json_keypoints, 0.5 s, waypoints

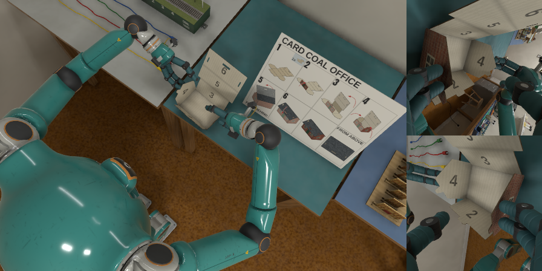R 501 -80 103, 5 77 -64, 22 -63 -75, 60, tips 0 -39 145, 12 38 146, -12 38 146. L 530 74 112, 0 -85 -53, 23 -52 82, 76, tips 0 47 146, 12 -46 147, -12 -46 147. Base. Camera 192 -262 1040, 23 17 -96, 62 -78 1
{"right": {"points": [494.9, -172.2, 179.5, 492.4, -54.7, 132.8, 509.6, -105.2, 73.2], "thumb": [0.0, -39.3, 145.4], "index": [11.5, 37.9, 146.2], "middle": [-11.5, 37.8, 146.2]}, "left": {"points": [529.6, 175.4, 176.2, 540.8, 49.1, 151.8, 519.2, 98.7, 72.8], "thumb": [0.0, 47.1, 145.6], "index": [11.5, -45.8, 146.9], "middle": [-11.5, -45.7, 146.9]}, "base": [0.0, 0.0, 0.000]}

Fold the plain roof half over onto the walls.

{"right": {"points": [485.5, -177.4, 164.8, 469.6, -62.4, 114.6, 512.4, -106.6, 63.5], "thumb": [0.0, -38.8, 145.5], "index": [11.5, 38.1, 146.3], "middle": [-11.5, 38.0, 146.2]}, "left": {"points": [537.3, 186.1, 157.0, 574.1, 64.5, 133.5, 521.1, 100.0, 62.1], "thumb": [0.0, 47.0, 145.6], "index": [11.5, -45.3, 146.9], "middle": [-11.5, -45.8, 146.9]}, "base": [0.0, 0.1, 0.001]}
